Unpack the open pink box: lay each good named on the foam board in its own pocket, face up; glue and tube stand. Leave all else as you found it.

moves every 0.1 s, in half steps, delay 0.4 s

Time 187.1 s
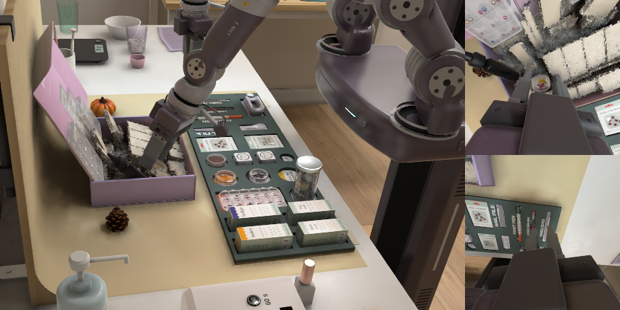C532 R486641574500600500447500585020e535534576 L471658490459591497535519592046e538551490

L503502498499500498497
L503500498500500500500
L503500498500500500497
hold
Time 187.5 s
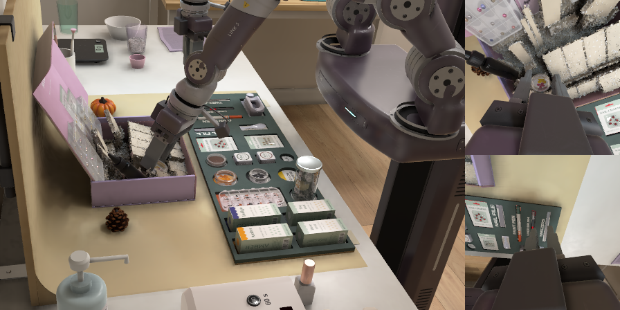C532 R486641574500600500447500585020e535534576 L471658490459591497534519592043e538551490

hold
hold
hold
hold
L502476499
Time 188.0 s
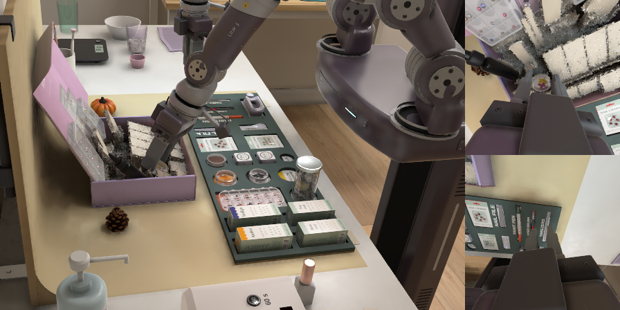C532 R486641574500600500447500585020e535534576 L471659490459591497534519592041e538552490

L507454500
L531442506499502496500
L563450511501506487500
L592462515502508482500
L612476519502510477500
L620486521504510473500
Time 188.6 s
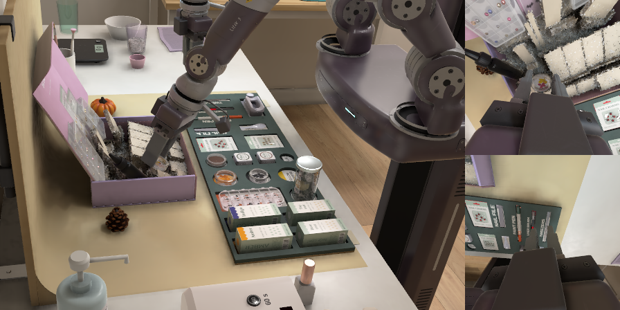C532 R486641574500600500447500585020e535534576 L472654490460591497534519592041e540548490

L623492521504512471500
L623500521504512471500
L623508521504512471500
L622518520507510474500
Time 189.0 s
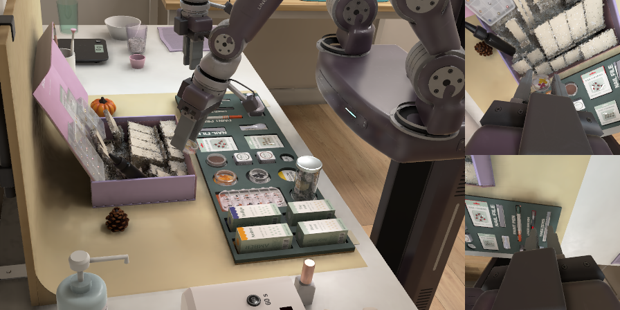C532 R486641574500600500447500585020e535534576 L489646493470595499541514590041e549537490

L616528519504510478500
L609538516503508483500
L597544515503506486500
L572546510
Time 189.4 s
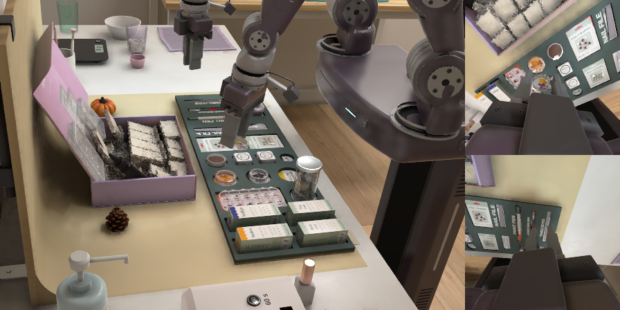C532 R486641574500600500447500585020e535534576 L511646497487599503549504587041e558531491

L542540505501502494500
L520524501
L507508500
hold
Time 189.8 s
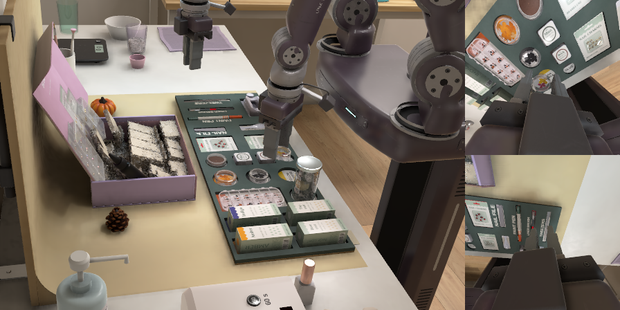C532 R486641574500600500447500585020e535534576 L536654502502600507554493584041e559532494

L503498501
L503500501
L501512504
L497522507499500498500
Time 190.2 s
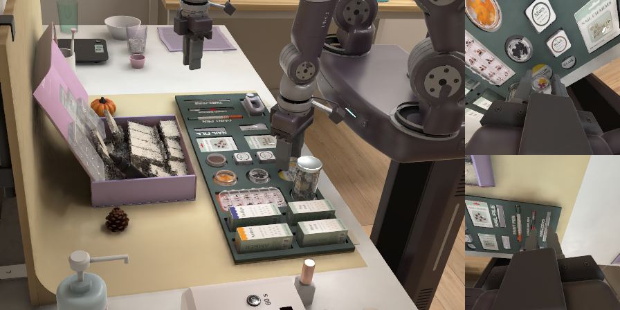C532 R486641574500600500447500585020e535534576 L541660503504600507555491583041e557536495

L498524504
L501522502499500498511
hold
L502502499
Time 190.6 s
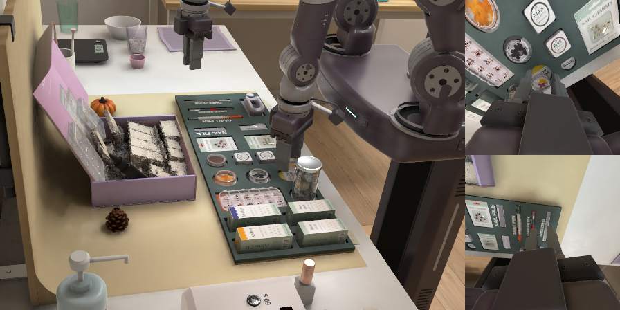C532 R486641574500600500447500585020e535534576 L541662503505600507555491583041e556537495

hold
L502500499
hold
hold
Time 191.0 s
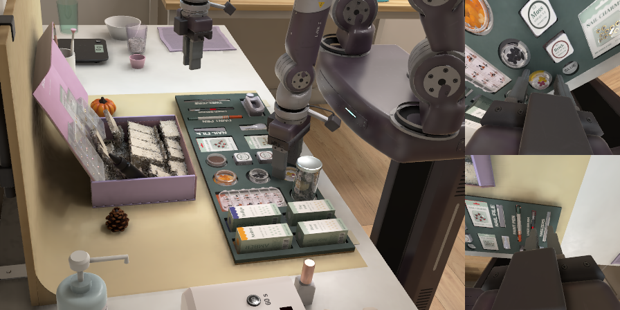C532 R486641574500600500447500585020e535534576 L541665504506600507555491583052e553541497

hold
L502486499
Re500502500 L496474498501498502500e502476496
L473462489501490504500
L446456476501478504496
L419458465501470504500
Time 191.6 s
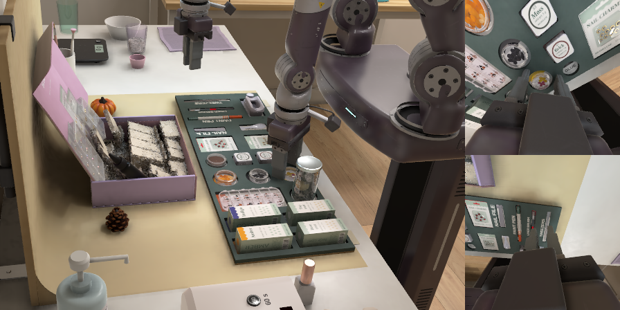C532 R486641574500600500447500585020e535534576 L541665504506600507555491583052e553541497

L400466459502464506496
L392470454502460506500
L392470454503456508496
L391470455503452508500
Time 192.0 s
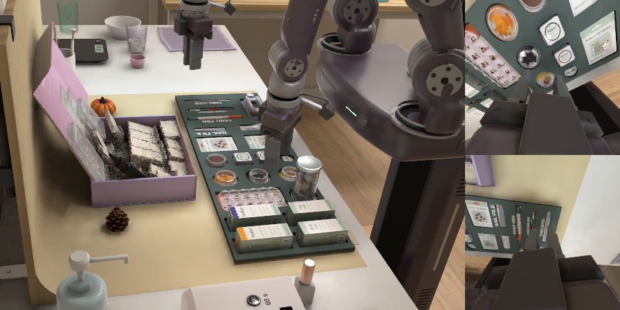C532 R486641574500600500447500585020e535534576 L533657500503600508546492589048e553535494

L389470456506450508495
L391470455506450508500
L391470455506452508500
L391470455504458507500
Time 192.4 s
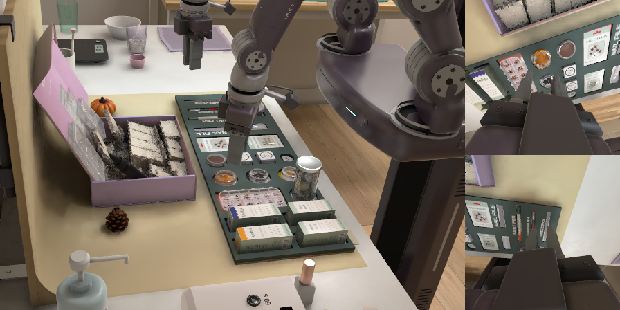C532 R486641574500600500447500585020e535534576 L511651491496599510518491598040e550535486

L391470455504466507500
L393470456504474507500
L401474460503480505500
L423494472502486503500
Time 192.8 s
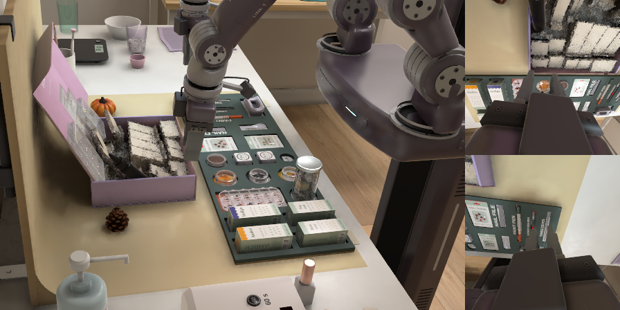C532 R486641574500600500447500585020e535534576 L487644481488599511483487598035e545539481

L448512484502490503500
L474512493
L493504500
hold
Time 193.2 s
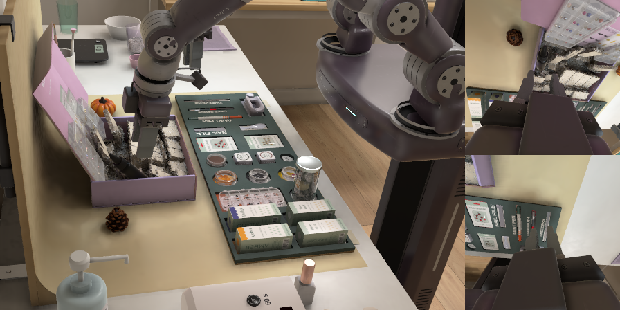C532 R486641574500600500447500585020e535534576 L468639472484598511468484593035e537548476

hold
hold
hold
hold
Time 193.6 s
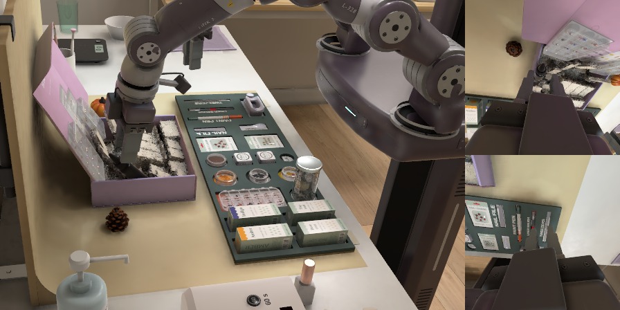C532 R486641574500600500447500585020e535534576 L461641470482598511464483592035e533554474

L501498502
hold
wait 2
L510514501497500502497
L516528499496500505500
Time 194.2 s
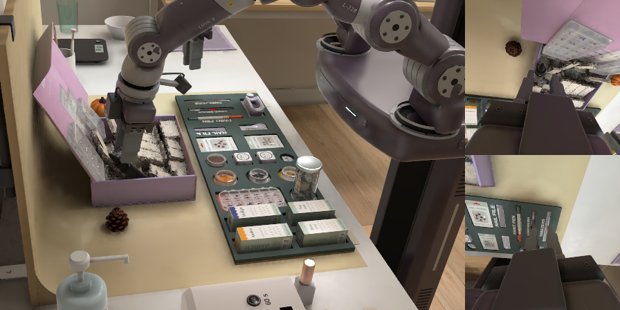C532 R486641574500600500447500585020e535534576 L461641470482598511464483592035e533554475

L510536501
L501538502
L497534502
L497524502
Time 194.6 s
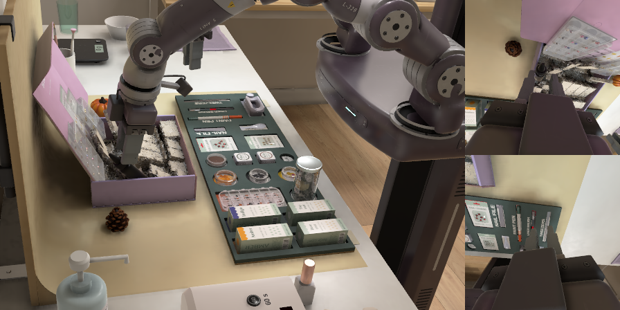C532 R486641574500600500447500585020e535534576 L462643471481598510464484592032e533554475

L499514503
hold
L502498499
L502496499500500500497
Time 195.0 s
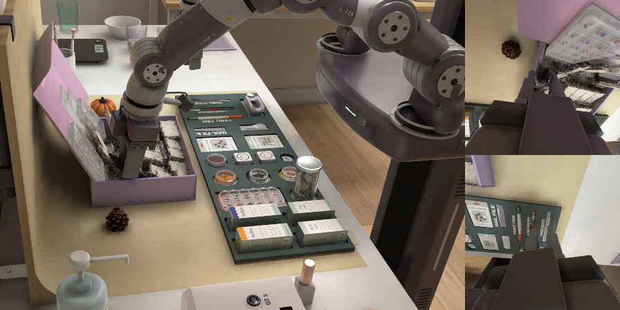C532 R486641574500600500447500585020e535534576 L462651471480598510464484592032e531557475

hold
L502498499500500500497
hold
L503498501500500500497
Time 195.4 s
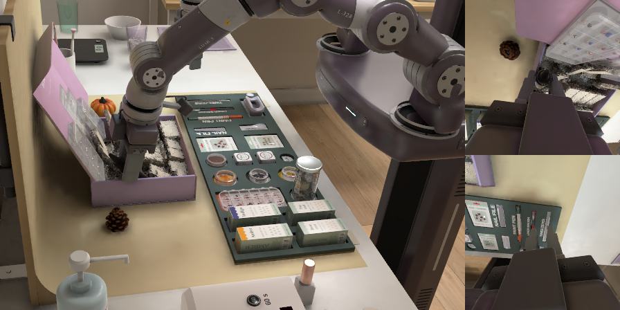C532 R486641574500600500447500585020e535534576 L462652471480598509464484592032e530559475

hold
L503498501500500500497
hold
hold
